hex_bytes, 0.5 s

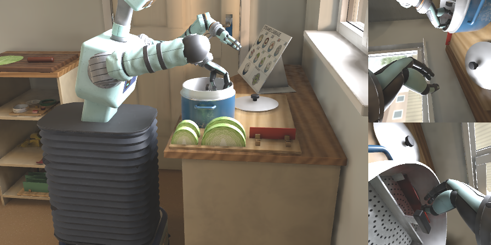R 123 459 1464, -2 92 -39, 100 0 -4, 12, tips 13 27 105, 18 52 105, 4 52 105. L 218 345 1711, 76 64 -11, -7 25 96, 20, tips 13 -23 104, 17 -56 106, 3 -56 106. Base. Camera 589, -1 37 93, 100 3 0

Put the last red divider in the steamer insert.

7117F55BB800800800D92800800800800800800800800800800800800800800800C07800800800800800800800800800800800800
